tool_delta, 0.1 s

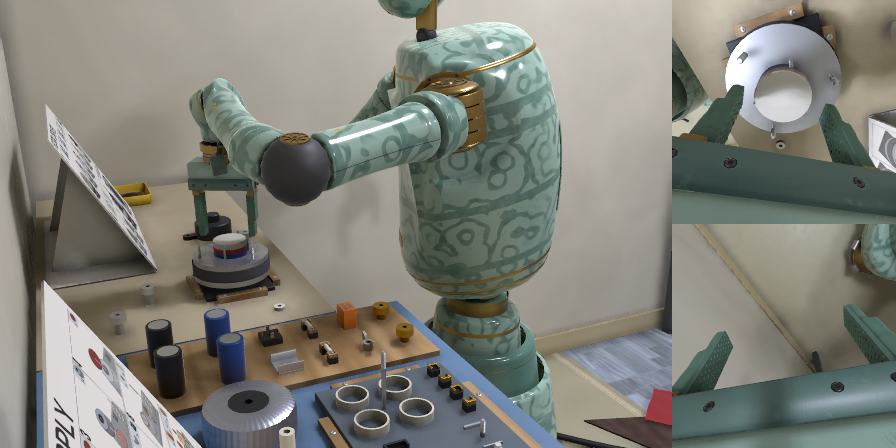R 241 576 1898, 2 100 1, 0 1 -100, 110. L -198 404 1178, 0 100 0, -99 0 14, 76. Base. Camera 1328, -1 32 95, 100 3 0

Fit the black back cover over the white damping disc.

R500500500 L465515484500500500500 B500500500
